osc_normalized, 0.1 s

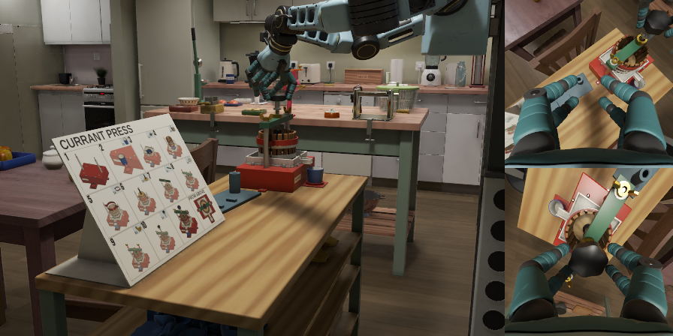R 563 -68 279, 0 0 -100, 86 51 0, 51, tips 19 -34 131, 19 33 131, -19 34 131, -19 -33 131. L 531 160 321, 48 -39 -79, -64 -77 -1, 31, tips 18 24 131, 19 -23 131, -19 -23 131, -19 23 131. Base. Camera 22 1575 424, 35 -91 -21, -93 -36 0

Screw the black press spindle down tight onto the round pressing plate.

[-0.002, -0.005, 0.001, -0.006, 0.000, 0.338, 0.09, 0.000, 0.000, 0.000, 0.000, 0.000, 0.000, 0.000, 0.000, 0.000, 0.000, 0.000, 0.000, 0.000, 0.000, 0.000, 0.000, 0.000, 0.000, 0.46, 0.000, 0.000, 0.000, 0.000, 0.000, 0.000, 0.000, 0.000, 0.000, 0.000, 0.000, 0.000, 0.000, 0.000, 0.000]
